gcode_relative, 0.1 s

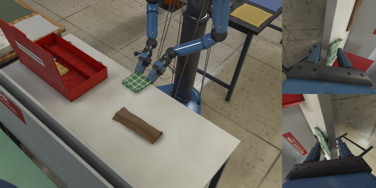R 392 -47 10, 86 27 -44, -45 0 -89, 56. L 392 55 11, 89 0 -46, 46 0 89, 55. Base. Camera 1456 917 1305, -52 -46 -72, -68 73 3

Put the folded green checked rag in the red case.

T1 G91 G1 X2.2 Y0.4 Z0.8
T2 G91 G1 X3.1 Y0.3 Z1.5 A0.0 B-0.3 C0.0 S55.0
